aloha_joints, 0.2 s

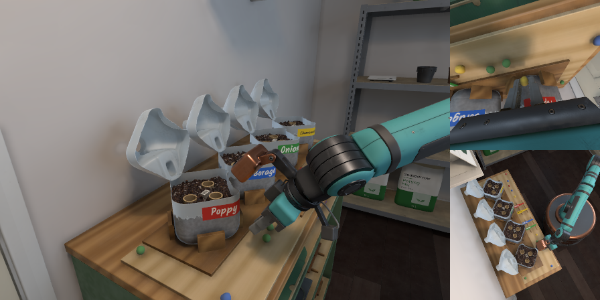R joints -55 -11 121 -35 41 57, 462 426 72, 60 21 -77, -32 95 0, 17. Camera 124 787 436, 73 -59 -36, -64 -77 -2
[-0.960, -0.191, 2.115, -0.606, 0.721, 0.990, 0.15]

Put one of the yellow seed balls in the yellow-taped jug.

[-0.826, -0.261, 2.106, -0.465, 0.727, 0.757, 0.13]
